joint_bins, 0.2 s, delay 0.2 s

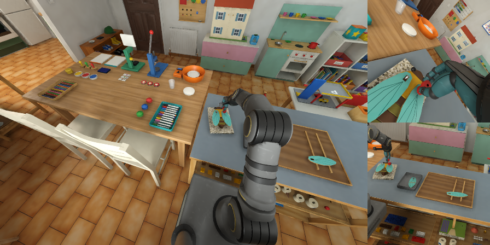R joints -14 38 -8 85 25 22 -27, 619 110 89, 0 0 -100, 96 28 0, 15, tips 13 24 104, 18 51 105, 3 53 105. Torso joints 488. Base. Camera 10 182 671, 57 19 -80, 32 -95 0

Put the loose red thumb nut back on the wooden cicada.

128 130 129 129 128 125 129 0 128 128 128 128 128 128 128 128 128 128 128 128 128
